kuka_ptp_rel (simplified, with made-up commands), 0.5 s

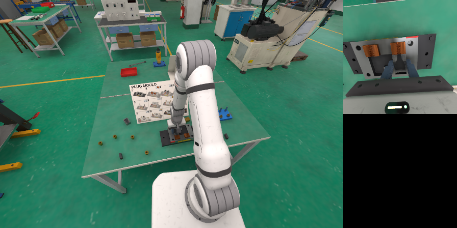R joints -10 39 126 1 14 2, 467 74 859, 1 1 -100, -13 99 0, 36. Torso joints 574. Base. Camera 1 144 1602, 64 -5 -76, -8 -100 0

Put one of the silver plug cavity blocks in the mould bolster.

PTP_REL {A1 0.05, A2 0.26, A3 -0.35, A4 0.13, A5 0.41, A6 -0.18}
GRIP(45.7)
